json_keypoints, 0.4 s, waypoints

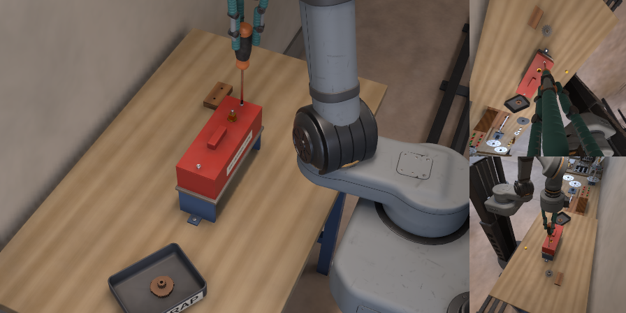R 466 -206 311, 1 0 -100, -27 -96 0, 31. Base. Camera 70 694 1059, 28 -61 -74, -91 -42 0
{"arm": {"points": [465.6, -205.9, 431.2, 473.1, -181.3, 311.3, 459.6, -230.3, 311.2]}, "base": [0.0, 0.0, 0.000]}

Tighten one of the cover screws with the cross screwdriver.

{"arm": {"points": [466.1, -205.4, 429.2, 485.2, -198.6, 309.3, 447.8, -211.6, 309.1]}}
